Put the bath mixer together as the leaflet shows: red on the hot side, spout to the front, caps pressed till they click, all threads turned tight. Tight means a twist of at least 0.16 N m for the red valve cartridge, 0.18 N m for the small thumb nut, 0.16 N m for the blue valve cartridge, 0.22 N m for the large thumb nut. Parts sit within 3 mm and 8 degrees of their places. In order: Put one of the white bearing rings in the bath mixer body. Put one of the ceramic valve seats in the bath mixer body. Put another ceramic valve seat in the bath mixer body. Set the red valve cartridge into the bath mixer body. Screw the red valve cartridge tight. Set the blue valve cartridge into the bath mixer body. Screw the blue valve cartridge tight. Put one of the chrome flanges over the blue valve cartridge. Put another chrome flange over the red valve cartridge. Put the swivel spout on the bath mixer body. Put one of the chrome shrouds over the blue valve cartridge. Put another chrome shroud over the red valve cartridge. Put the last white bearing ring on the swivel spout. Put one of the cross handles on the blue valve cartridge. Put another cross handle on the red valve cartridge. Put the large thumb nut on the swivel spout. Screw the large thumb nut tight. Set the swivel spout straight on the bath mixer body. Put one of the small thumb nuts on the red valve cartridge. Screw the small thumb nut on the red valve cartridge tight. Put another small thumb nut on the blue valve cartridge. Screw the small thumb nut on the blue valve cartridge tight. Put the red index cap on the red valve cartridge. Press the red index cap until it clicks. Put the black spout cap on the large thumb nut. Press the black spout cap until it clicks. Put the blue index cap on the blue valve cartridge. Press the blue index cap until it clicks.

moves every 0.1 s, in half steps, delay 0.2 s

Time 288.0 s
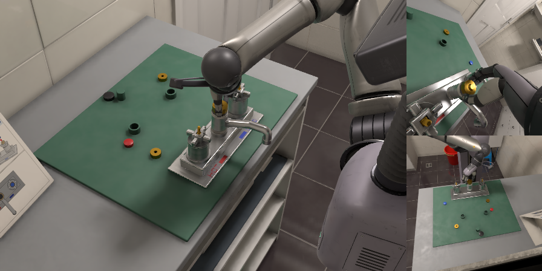C544 R513672447500600500506500600033t512516604i520563605m505561605r491536547e573612460

R500498498500372500500t501495500i500504500r500498505e598598565
R501498496500370500500t501497500r500498506e593632568
R498498498502370500500m500502500r500499505
R500500500502372500500
R500498500502372500500r500500502
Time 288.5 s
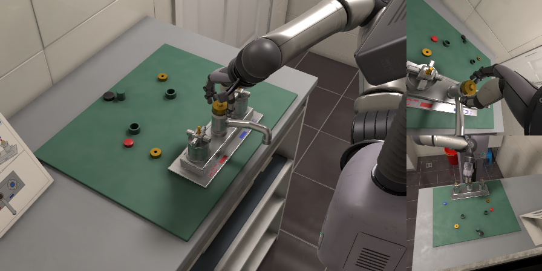C544 R513672447501600499429501570043t512511604i520567605m505567605r492534553e593632473

R500498500500370500500
R498498500500370500500r500500501
R498500500500370500500
R498498500500370502500
R498498500500370502500
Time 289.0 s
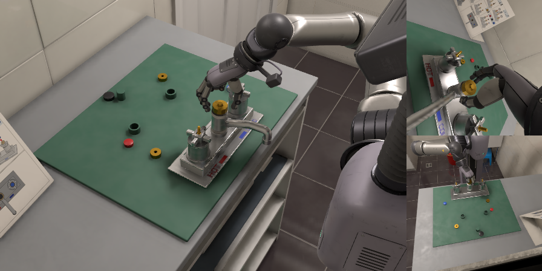C544 R513672447501600500404501472044t513511604i520567605m505567605r492534555e603648475

R498498500500370502500
R498498498500370500500
R498498498500370500500e415444497
R497498495500370500500
R497498495498370500500
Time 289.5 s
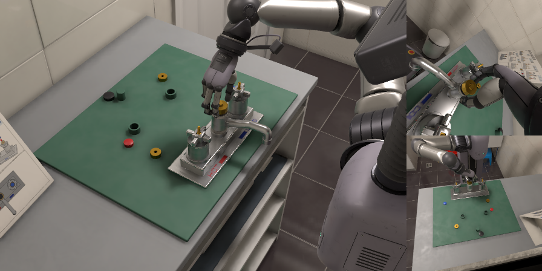C544 R513672447501600501460501408044t513511604i520567605m505567605r492534556e592638475

R499498496500370500500
R499498496500372500500
R501500496500380500500
R498500498498394500500
R500500498500428500500
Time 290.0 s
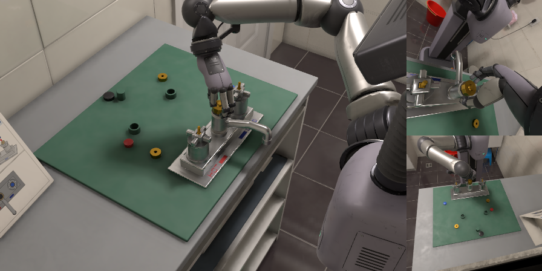C544 R513672447500600501552501414044t513511604i520567605m505567605r492534556e570630471

R500498498500464500500
hold
hold
hold
Rt500504500i500496500m500496500
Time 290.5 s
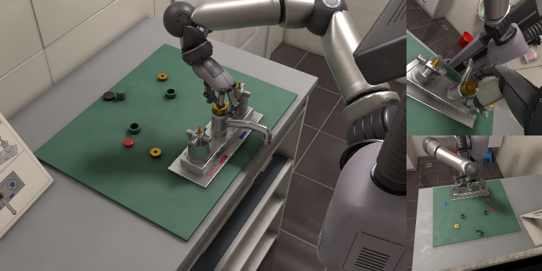C544 R513672447500600500576500435044t513511604i520567605m505567605r492534556e565629469

R500498498500502500500t500512500i500488500m500488500e499510504
R500498498500504500500t500505500i499497500m500498500e501510504
Ri500498500m500499500e502506502
R500500498500504500500t500502500i499497500m500499500
Rt501510498i499492499m500493499r500500498
R501498496500504500500t501517496i499489498m500490498
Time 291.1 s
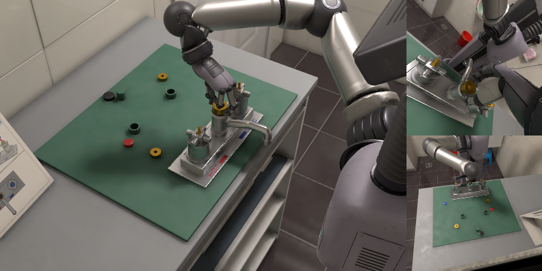C544 R513672447500600500575500434032t512517604i520562606m505562605r492534556e565630469

R498498498502506500500t502519495i499488497m500491497r500500497
R498498498502514500500t502520495i499488497m500491497
R500498498500528500500r500500498
R500498498500562500500i498488497m499491497r500500498
R500498498500594500500t502516496i498489498m499492498r500500498
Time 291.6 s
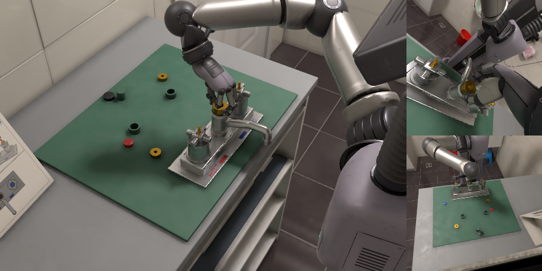C544 R512672447500600501571500429027t512520604i520559606m506559605r492534552e566630469

R500498498500618500500t502513497i499491498m499494498r500500498
R500498500500626502500r500500498
R500498500500628502500t503515496i499490497m500493498r500501498
R500500500500628500500t503517496i498489497m500492498r500501498
R500500500500628500500t503519495i498488497m500491497
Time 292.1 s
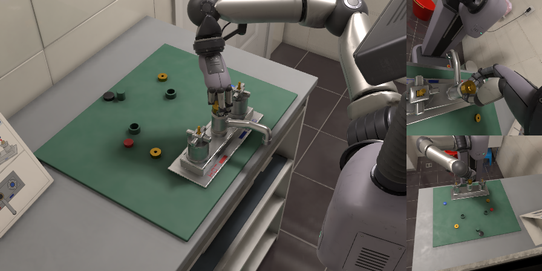C544 R513672447500600501495501400027t512519604i521559606m505559605r492534549e584634474

R500498500500628500500r500501499
R500498498500628502500r500501499
R500498498500628502500
R500500498502628502500
R500498498502628500500e508518500
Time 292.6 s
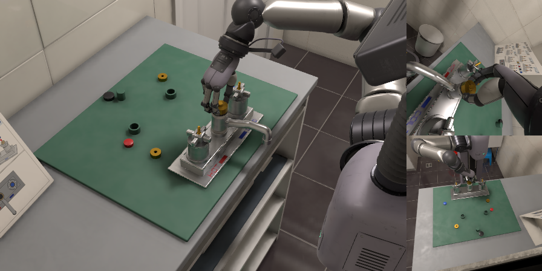C544 R513672447501600500421501439027t512520604i521559606m505559605r492536547e601646475

R500498500502630500500
R500498500502630500500
R500498500502630500500
R500498498502628502500
R500498498502630502500e417394477
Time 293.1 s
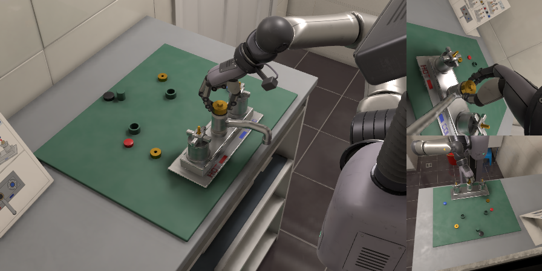C544 R513672447501600500405501530027t512520604i521559606m505559605r492536547e599642474

R500500498502630500500
R498498498502630500500t504519494r500501500
R500498498502628500500
R500498498502620500500e415424442
R500498498502606500500e432430437
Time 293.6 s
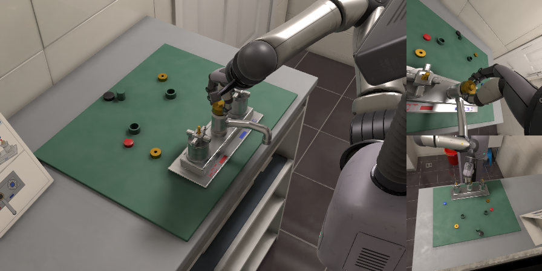C544 R513672447501600500480500598027t513519604i521559606m505558605r492536547e579620467

R498498498502572500500
hold
hold
hold
hold
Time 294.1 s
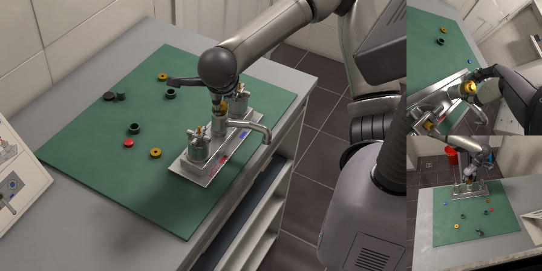C544 R513672447501600501529499596026t513519604i520559606m505558605r492537547e570611458

Rt501510498i499494499m500496499
R500498498500496500500t500499500i500499500m500499500
R500498498500486500500t500498500i500502500m500501500
R500498498500472500500t500498500i500503500m500503500
R500498498500438500500t500497500i500504500m500504500
R500500498500406500500t500493500i500508500m500508500r500499502
R500500498500382500500t500495500i500506499m500506500r500499504
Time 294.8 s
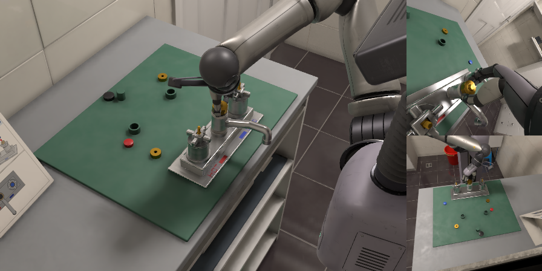C544 R513672447500600501518499598032t513517604i521561606m505560605r492537547e573612460

R500500498500372500500r500499504e597600567
R498498498500370500500t499499500r500499505e595632569
R500498500500370500500i499500500r500499504
R500498500500372500500r500499503
R500498498500372500500r500499502
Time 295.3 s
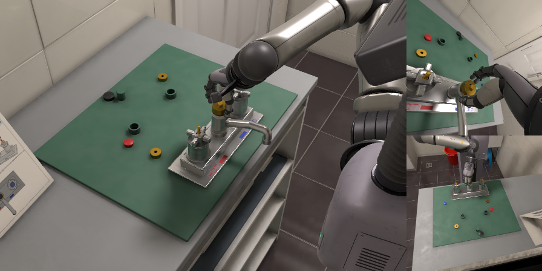C544 R513672447501600500429501570044t513511604i520568605m505567605r492535553e593632472

R498498498500372500500
R498500500502370500500
R498500502502370500500
R498500500500370502500
R498498500500370500500
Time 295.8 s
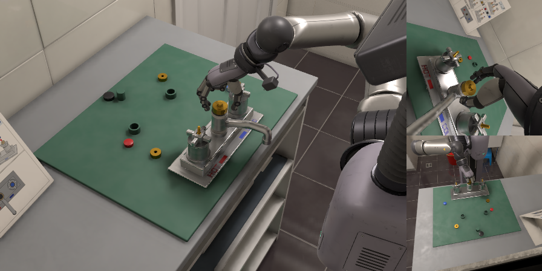C544 R513672447501600500400501491044t512511604i520567605m505567605r492534555e603648475

R498498498500370502500
R498498498500370500500
R498498498498370500500e415446497
R497498497500370500500
R497500495498370500500
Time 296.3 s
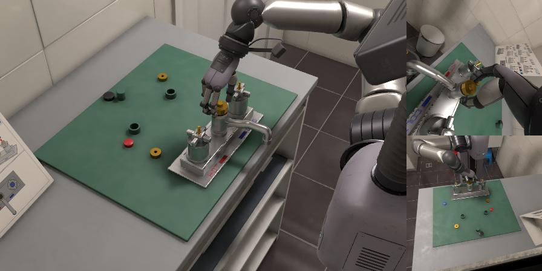C544 R513672447501600501451501413044t512511604i520567605m505567605r492534555e592638475

R499498496500370502500
R501498496498372500500
R501498496500380500500
R498500498500394500500
R498500498500428500500
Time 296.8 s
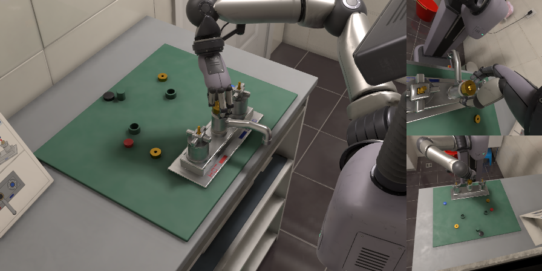C544 R513672447500600500552500414044t512511604i520567605m505567605r492534555e571631471

hold
hold
hold
hold
Rt500504500i500496500m500496500
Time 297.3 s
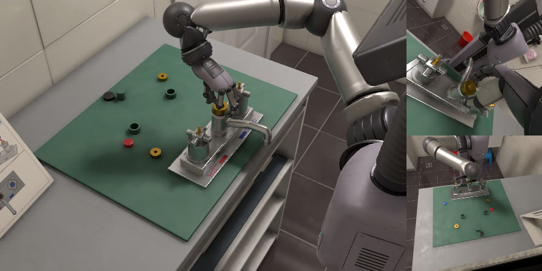C544 R512672447500600500576500435044t512511604i520567605m505567605r492534555e565629469

R501498496t500512500i500488500m500489500
R501498496500502500500t500505500i500498500m500498500
R500498498500504500500i500498500m500498500
R500498498t500501500i500498500m500498500
R500498498500504500500t501509498i500493499m500493498r500500499
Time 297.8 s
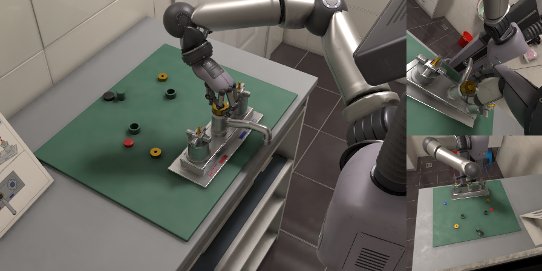C544 R512672447500600500575500434033t512517605i520562605m505562605r492534555e565629469

R500498498500504500500t502517496i499490498m500490497r500500497
R500498498500506500500t502519495i499489498m500490497
R500498498500514500500i499490498
R500498498502528500500t502519495i499489497m500490497r500500498
R500498498502562500500r500500498e537514517
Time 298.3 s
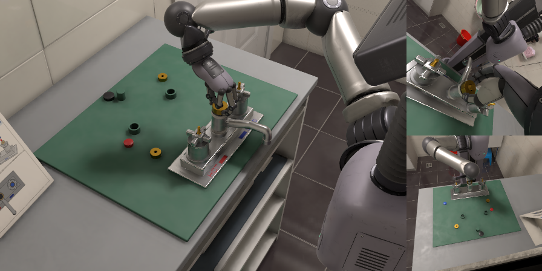C544 R512672447500600500572500431027t512519604i520559605m505558605r492534552e566629469

R500498498502594500500r500500498
R500498500500618500500
R500498500500626502500r500500498
R500498500500628502500
R500498500500628502500
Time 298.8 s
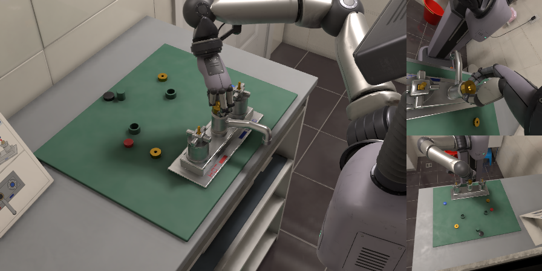C544 R512672447500600501514501401026t512520604i521558605m506558605r492534550e579633473

R500500500500628502500t504519495r500501499
R500500500500628502500
R500500498500628502500
R500498498500630502500
R500498498500630502500r500501499
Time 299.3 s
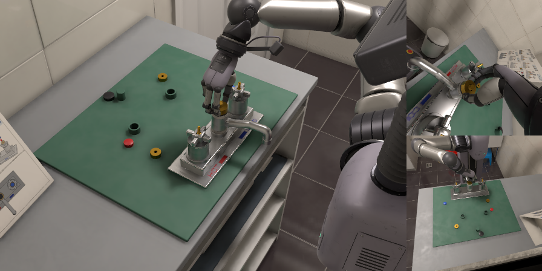C544 R513672447500600501427501432026t512520604i521559605m506558605r492535548e599644475

R500498498500630502500e514524501
R500498498500628500500
R500500498500628500500
R500498498502628500500
R500498498504630501500
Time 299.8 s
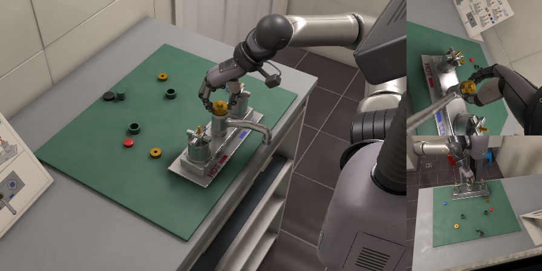C544 R513672447501600499404501530026t512520604i521559605m506558605r492536547e601646475

R500498498504630501500
R500498498504630501500
R500498498502630500500
R500498498502628500500
R498498498502620498500e411424441
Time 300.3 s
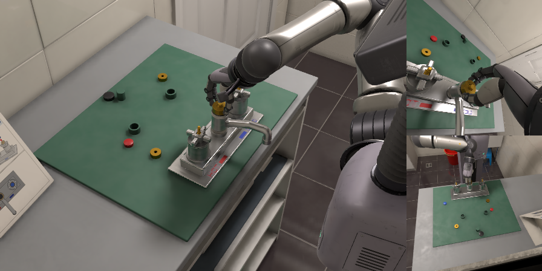C544 R513672447500600499461501592026t513520604i521559605m506558605r492536547e584624469

R498498498502606498500e428430436
R498498498502572500500
hold
hold
hold
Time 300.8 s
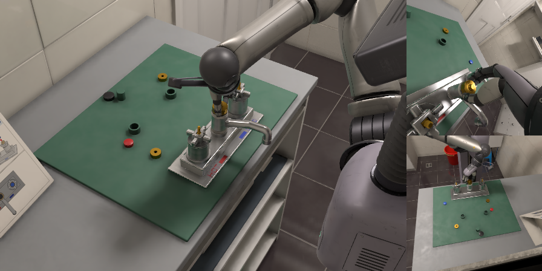C544 R513672447500600500528500596026t512519604i521559605m506558605r492536547e571611459

hold
Rt502510498i499495499m500495499
R500498498500496500500t500499500i500499500m500499500
R500498498500488500500t500498500i500502500m500501500
R500500498500472500500t500498500i500503500m500503500
R498500498500438500500t500497500i500504500m500504500
R500500498500404498500t500494500i500507500m500508500r500499502
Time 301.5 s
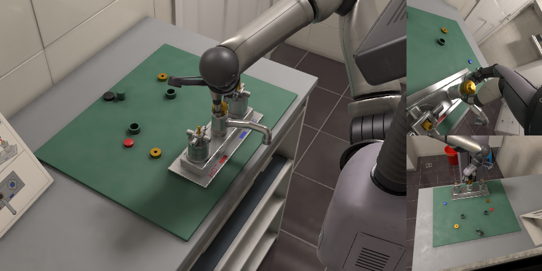C544 R513672447500600500522500598031t513517605i521561605m505560606r492536547e572611459

R500498498500382500500i499505500r500499504
R500498498500374500500r500499504e596596565
R498498498500370500500t500499500m500501500r500499505e593632568
R500500500502370500500r500499504
R500500500502372500500r500500503
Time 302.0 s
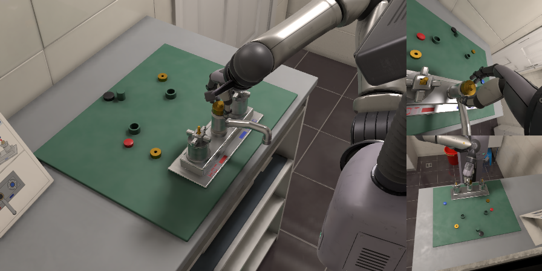C544 R513672447501600499443501582043t512511605i520566605m505568606r492534552e589626470

R500498498502372500500r500500502
R498498498500372500500
R498498500500370500500
R498500502500370502500
R498500500500370502500
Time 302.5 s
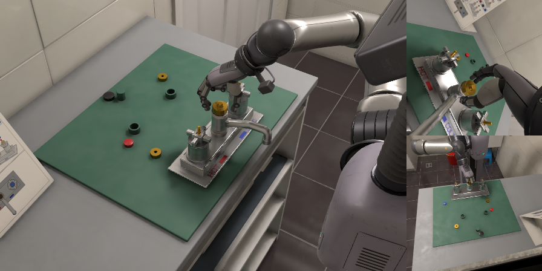C544 R513672447501600500400501501043t512511605i520566605m505567606r492534555e602648475

R498500500500370502500
R498498498500370500500
R498498498500370500500
R498498498500370500500
R498498498500370502500e405452493
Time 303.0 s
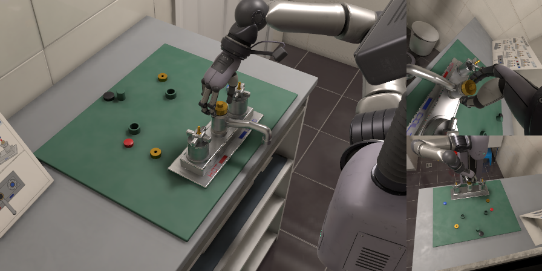C544 R513672447501600501451501413043t512511605i520566605m505567606r492534555e595641475

R499498496500370502500
R499498496498370500500
R499498496500372500500
R499498496500380500500
R498500498500394500500
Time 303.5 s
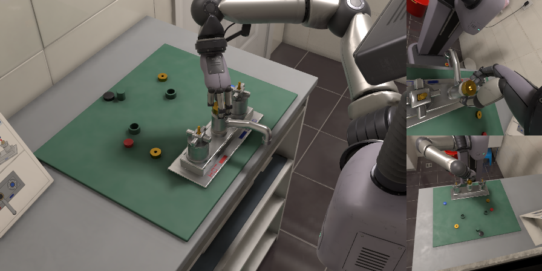C544 R513672447500600500544500410043t512511605i520566605m505567606r492534555e574632472

R500500498500428498500
hold
hold
hold
R500498498500500500500
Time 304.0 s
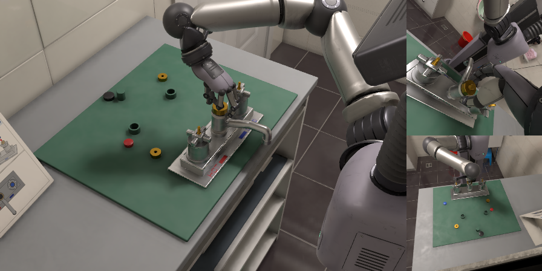C544 R513672447500600500576500435043t512511605i520566605m505567606r492534555e565629469

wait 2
Rt500504500i500496500m500495500
R500498498500502500500t500512500i500489500m500488500
R500498498500504500500t500506499i500497500m500497499
Rt500502500i500498500m500497500
R500500498500504500500t500503500i500497500m500496499
